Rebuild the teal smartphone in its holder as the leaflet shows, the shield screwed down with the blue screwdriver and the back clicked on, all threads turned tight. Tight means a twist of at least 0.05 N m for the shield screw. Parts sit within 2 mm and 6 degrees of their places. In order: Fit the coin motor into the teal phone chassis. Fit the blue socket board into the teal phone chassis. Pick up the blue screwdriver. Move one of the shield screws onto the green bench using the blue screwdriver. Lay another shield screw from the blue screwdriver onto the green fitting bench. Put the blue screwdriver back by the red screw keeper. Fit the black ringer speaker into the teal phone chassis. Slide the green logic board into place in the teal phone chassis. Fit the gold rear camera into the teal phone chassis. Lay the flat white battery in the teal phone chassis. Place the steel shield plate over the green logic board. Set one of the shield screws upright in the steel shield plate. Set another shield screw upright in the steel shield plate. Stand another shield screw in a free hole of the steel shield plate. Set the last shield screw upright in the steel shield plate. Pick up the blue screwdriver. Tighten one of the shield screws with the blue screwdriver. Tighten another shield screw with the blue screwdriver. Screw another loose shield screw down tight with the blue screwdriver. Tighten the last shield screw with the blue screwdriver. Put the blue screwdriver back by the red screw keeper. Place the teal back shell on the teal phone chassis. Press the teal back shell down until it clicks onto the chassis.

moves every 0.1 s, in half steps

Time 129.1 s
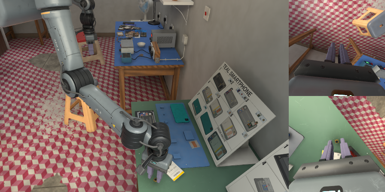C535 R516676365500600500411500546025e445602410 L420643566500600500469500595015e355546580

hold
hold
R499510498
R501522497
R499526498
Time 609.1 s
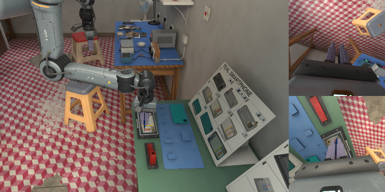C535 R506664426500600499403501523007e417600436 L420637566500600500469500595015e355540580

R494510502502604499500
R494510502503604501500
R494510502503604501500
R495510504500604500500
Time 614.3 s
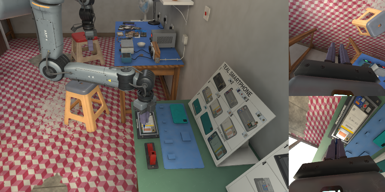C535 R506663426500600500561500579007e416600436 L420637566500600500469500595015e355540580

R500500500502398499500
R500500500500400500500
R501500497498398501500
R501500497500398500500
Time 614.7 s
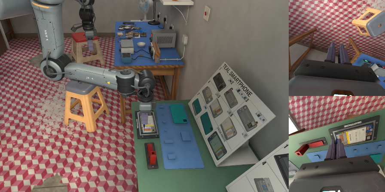C535 R506663426500600500487500599007e417600437 L420637566500600500469500595015e355540580

R500500500500398500500
R500500500500400500500
R501500497500400500500e526502502
R502500499501398502500
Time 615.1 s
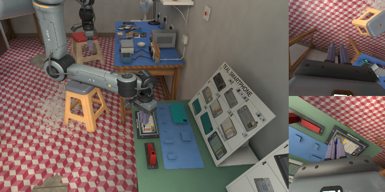C535 R506663426500600500421500561007e421601437 L420637566500600500469500595015e355540580

R502500499501398502500
R501500502502398499500
R500500500500398500500
R502500499500398500500e519500494
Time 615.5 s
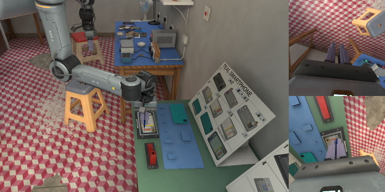C535 R506663426500600500401500487007e426601437 L420637566500600500469500595015e355540580

R503500501500400500500e509500497
R501500502500400500500e502500499
R501500502500398500500e500500500
R501500502500398500500e500500500
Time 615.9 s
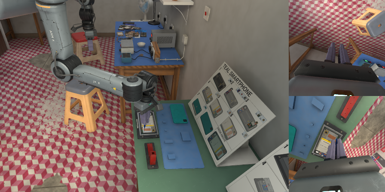C535 R507663426500600500439500421007e428601436 L420637566500600500469500595015e355540580

R501500502500398500500e498500501
R500500500500398500500e498500501
R500500500500398500500e500500500
R500500500500400500500e504500499
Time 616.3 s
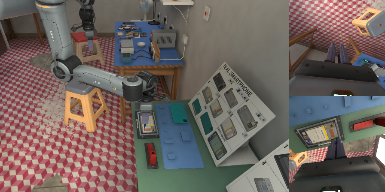C535 R507663426500600500513500401007e427601436 L420637566500600500469500595015e355540580

R501500502500412500500
R501500502500428500500e508500499
R500500500500450500500
R498500501502468499500
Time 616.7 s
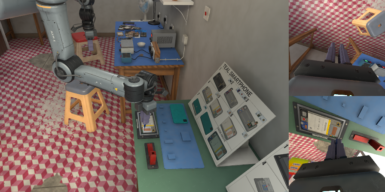C535 R507663427500600500558500418007e429601436 L420637566500600500469500595015e355540580

R500500500500484500500
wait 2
R500500500500500500500
hold
R499500498
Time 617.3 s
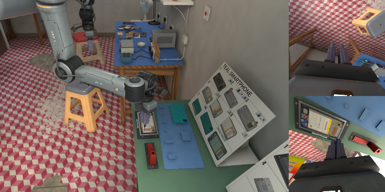C535 R507663427500600500561500421007e430601435 L420637566500600500469500595015e355540580

R499502498
R499504498
R500504500
hold
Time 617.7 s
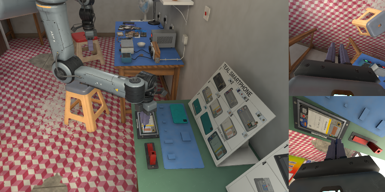C535 R507664426500600500561500421007e429601434 L420637566500600500469500595015e355540580

hold
R498502501
R496504501
R496506499500510500500
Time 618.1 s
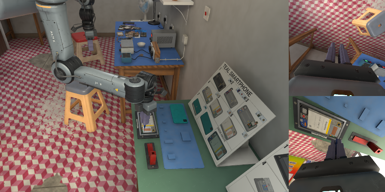C535 R507664426500600500560499420007e429601434 L420637566500600500469500595015e355540580

R494508500501524502500
R494508500501542502500
R494508500501556502500
R496508499501570502500
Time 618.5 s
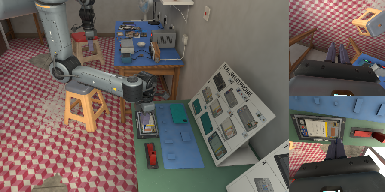C535 R507664426500600500529500404007e427601435 L420637566500600500469500595015e355540580

R496508499501582502500e472498503
R496508499500592500500
R494508500500600500500
R496508499501604502500
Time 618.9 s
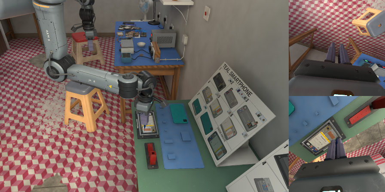C535 R507664426501600499459500409007e421601435 L420637566500600500469500595015e355540580

R496508499501604502500
R494508500503604501500
R494508500502604499500
R494508500501604502500
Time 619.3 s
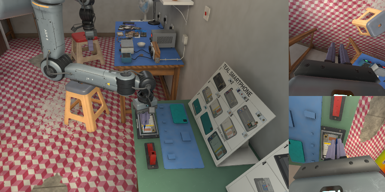C535 R506664426501600500406501465007e418600437 L420637566500600500469500595015e355540580

R494508500501604502500
R494508500501604502500
R494508500501602502500
R494508500501604502500
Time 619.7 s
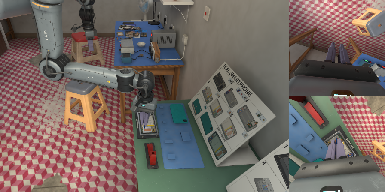C535 R506664426500600500409501541007e416600436 L420637566500600500469500595015e355540580

R494508500501604502500
R494508500501604502500
R494508500501604502500
R494508500501604502500
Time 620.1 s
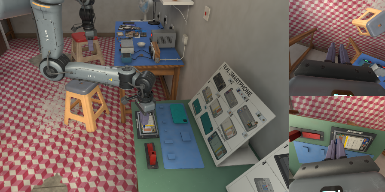C535 R506664426501600500465500594007e416600436 L420637566500600500469500595015e355540580

R494508502501604502500
R494508502501604502500
R494508502501602502500
R496508501501604502500
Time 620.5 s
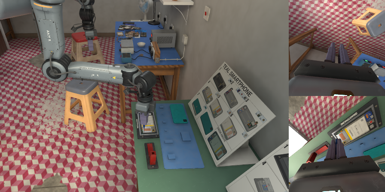C535 R506664426500600500541500591007e418600436 L420637566500600500469500595015e355540580

R496508501501604502500
R496508501500604500500
R496508501500604500500e530502513
R496508501501604502500e534502514
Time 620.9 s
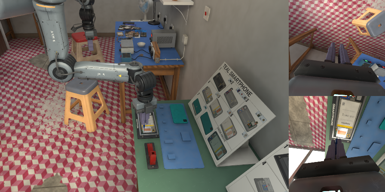C535 R506664426500600500594500535007e424601436 L420637566500600500469500595015e355540580

R498508501501604502500e522502514
R496508499500604500500e510502516
R496508499500604500500e503502516
R497508499500604500500e499500511
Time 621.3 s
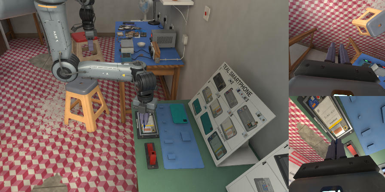C535 R506664427500600500591500458007e427601436 L420637566500600500469500595015e355540580

R497508499501604502500e501500508
R496508499499604503500e500500506
R496508499498604501500e501500508
R495508498498604501500e502502506
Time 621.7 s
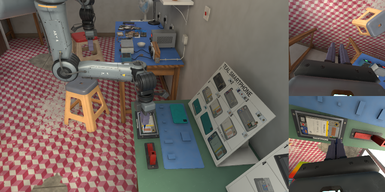C535 R507664426501600500534500406007e427601437 L420637566500600500469500595015e355540580

R495508498501602502500e501500504
R495508498501590502500e498500505
R496508499499572503500e501500502
R494508500499552503500e503500501
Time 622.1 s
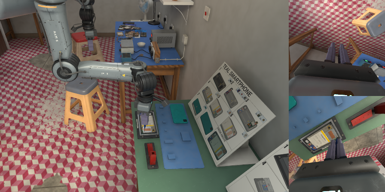C535 R507664426501600500474500404007e427601437 L420637566500600500469500595015e355540580

R494508500499534503500e501500502
R494508500501518502500e499500503
Re499500504
hold
R494508500
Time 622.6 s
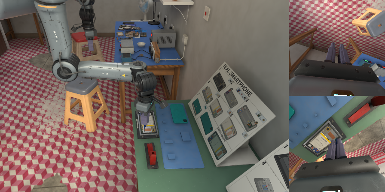C535 R507664426501600500463501407007e427601437 L420637566500600500469500595015e355540580

hold
R496504499
R498500501
R500498500
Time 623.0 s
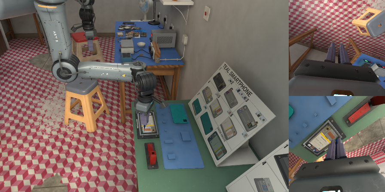C535 R506664426500600500463500407007e427601436 L420637566500600500469500595015e355540580

R503494501500498500500
R502496499500488500500
R500498500500476500500
R500500500500460500500
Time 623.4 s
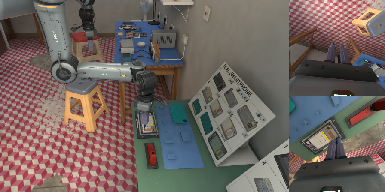C535 R507663426500600500476500403007e427601434 L420637566500600500469500595015e355540580

R501500502500446500500
R501500502500432500500
R498500501500420500500
R498500501500408500500
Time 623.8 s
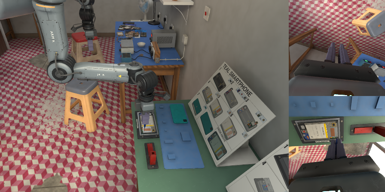C535 R507663426499600500531500405007e424601434 L420637566500600500469500595015e355540580

R498500501502402499500
R501500502502398499500
R501500502499398498500
R498500501499400498500
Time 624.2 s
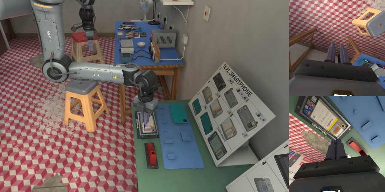C535 R506663427500600500589500455007e419601434 L420637566500600500469500595015e355540580

R497500499500400500500
R498500501500398500500
R499500498500398500500
R499500498501400502500
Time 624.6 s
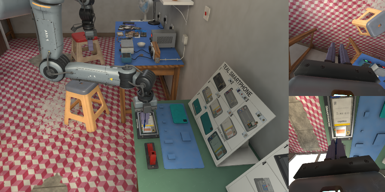C535 R506663426500600500595500531007e417600435 L420637566500600500469500595015e355540580

R500500500503398501500
R500500500502398499500
R498500501500398500500
R499500498500398500500
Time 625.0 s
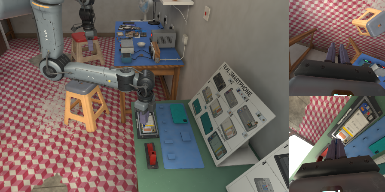C535 R506663426500600500545500590007e416600437 L420637566500600500469500595015e355540580

R501500497500400500500
R500500500500400500500
R499500498500398500500
R501500497500398500500
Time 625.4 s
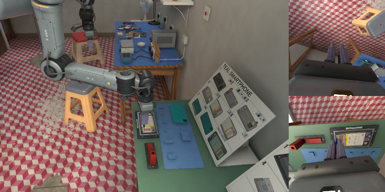C535 R506663426500600500468500595007e418600437 L420637566500600500469500595015e355540580

R502500499500398500500
R502500499500398500500e524502502
R502500499500398500500
R502500499501400502500
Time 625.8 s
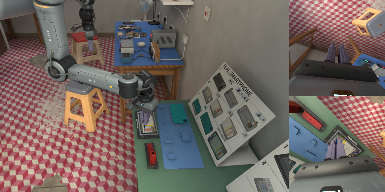C535 R506663426500600500410500544007e422601437 L420637566500600500469500595015e354540580

R501500502501400502500
R501498502502398499500
R499500498500398500500
R502500499500398500500e509498495
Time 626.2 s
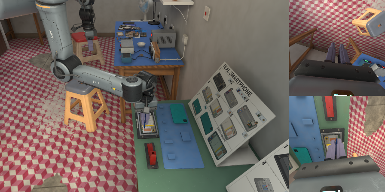C535 R506663426500600500405500468007e427601436 L420637566500600500469500595015e355540580

R503500501500398500500e500498500
R499500504500400500500e498500501
R501500502500398500500e500500500
R500500500500398500500e498500501
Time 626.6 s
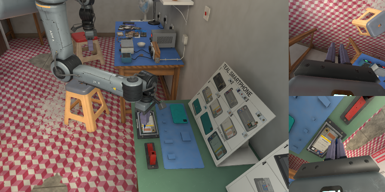C535 R507663426500600500456500410007e427601436 L420637566500600500469500595015e355540580

R501500502500398500500e500500500
R500500500500398500500e500500500
R501500502500400500500e502500499
R500500500500412500500
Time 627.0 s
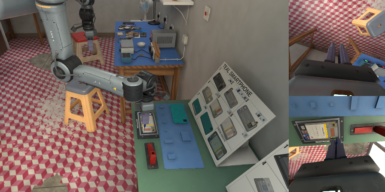C535 R507663426500600500530500405007e428601436 L420637566500600500469500595015e355540580

R500500500500428500500e506500500
R500500500500450500500
R499500503500468500500
R500500500500482500500
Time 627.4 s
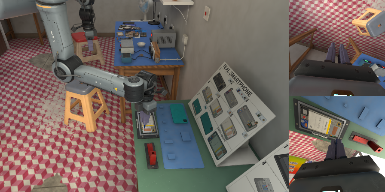C535 R506663427500600500561500421007e429601435 L420637566500600500469500595015e355540580

hold
hold
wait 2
R500502500
R500504500
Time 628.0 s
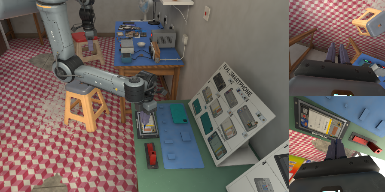C535 R507664427500600500562500421007e429601435 L420637566500600500469500595015e355540580

hold
R500502500
hold
R497504499
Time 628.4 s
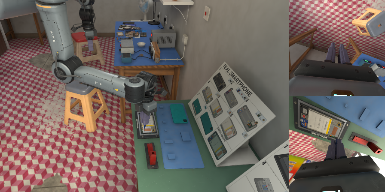C535 R507664426500600500561500421007e429601434 L420637566500600500469500595015e355540580

R494506500500502500500
R494510500500512500500
R492512501501524502500
R492512501501540502500
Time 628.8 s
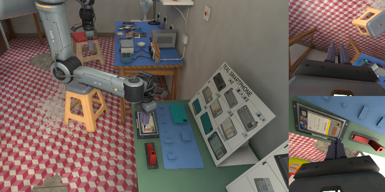C535 R507664426500600500554500416007e428601434 L421637566500600500469500595015e355540580

R492512501501554502500
R494512500501570502500
R494512500501584502500
R491512499501592502500
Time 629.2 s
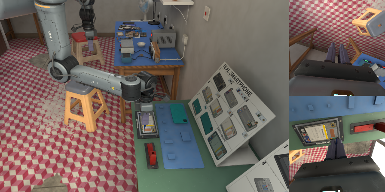C535 R507664426501600500505500400007e424601435 L420637566500600500469500595015e355540580

R491512499501598502500
R491512499501600502500
R491512499501600502500
R492512501501600502500
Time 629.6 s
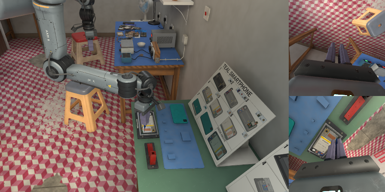C535 R507664426501600500436501423007e419601436 L420637566500600500469500595015e355540580

R492512501501600504500
R492512501501600504500
R492512501501602502500
R490512501501602502500
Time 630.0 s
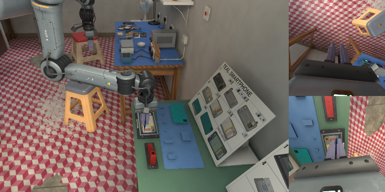C535 R506664426501600499401501489007e417600436 L420637566500600500469500595015e355540580

R490512501503600501500
R492512501503600501500
R492512503501602502500
R492512503501602502500
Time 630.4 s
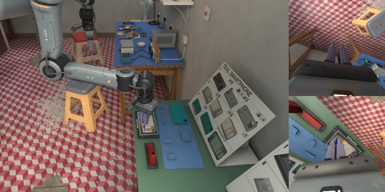C535 R506664426501600500420501560007e416600436 L420637566500600500469500595015e355540580

R492512503501598502500
R492512503501588502500
R492512503501574502500
R492512503501554502500
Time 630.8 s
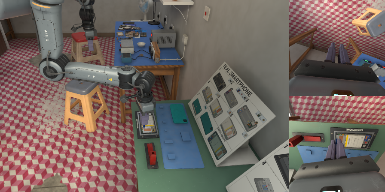C535 R506664426501600500474501596007e416600436 L420637566500600500469500595015e355540580

R494512500501534502500
R494512500501518502500
hold
hold
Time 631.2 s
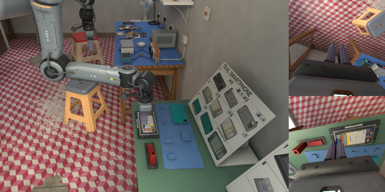C535 R506664426501600500489500599007e416600436 L420637566500600500469500595015e355540580

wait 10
R498506501
R500500500
R500498500
R502494499500498500500
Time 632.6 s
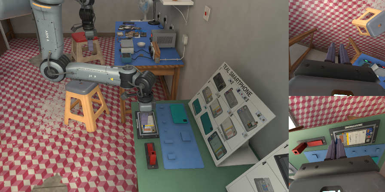C535 R506664426500600500489500599007e417600435 L420637566500600500469500595015e355540580

R502496499500482500500
R500498500500464500500
R500500500500456500500
R500500500500454500500
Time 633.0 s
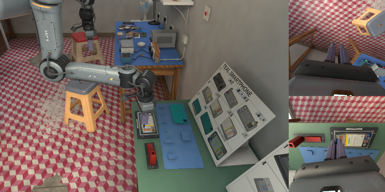C535 R506663426500600500467500594007e417600435 L420637566500600500469500595015e355540580

R500500500500454500500
R500500500500456500500
R502500499500456500500
R502500499500456500500
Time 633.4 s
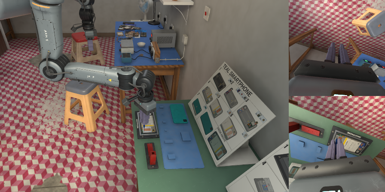C535 R506663426500600500437500577007e416600436 L420637566500600500469500595015e355540580

R500500500500456500500
R500500500502456499500
R500500500502454499500
R502500499500458500500
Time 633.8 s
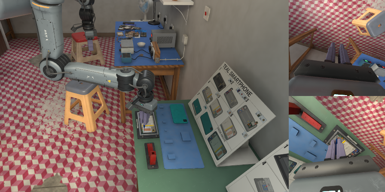C535 R506663426500600500414500551007e416600437 L420637566500600500469500595015e355540580

R502500499498476501500
R499500498500492500500
hold
hold
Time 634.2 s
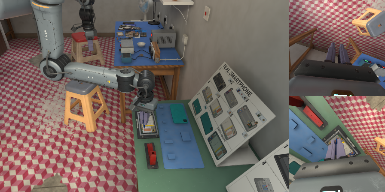C535 R506663426500600500409500541007e417600437 L420637566500600500469500595015e355540580

R503502501
R502504499
R500504500
R498504501
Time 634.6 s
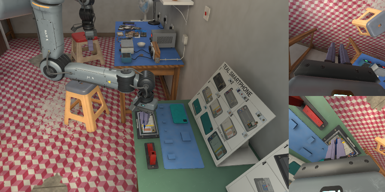C535 R506664426500600500409500541007e417600437 L420637566500600500469500595015e355540580

hold
hold
R497504499
R496508499500504500500
R494510500500520500500
